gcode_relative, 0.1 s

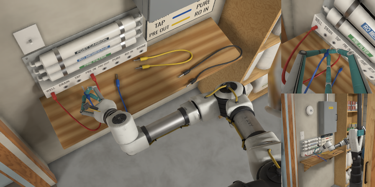R 652 57 885, 81 11 -57, 21 -97 10, 10, tips 0 -13 199, 7 4 197, -10 8 199. Base. Camera 61 162 2092, 37 -21 -90, -49 -87 0

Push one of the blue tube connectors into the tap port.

G91 G1 X2.6 Y0.1 Z0.9 A0.0 B0.0 C0.0 S0.0
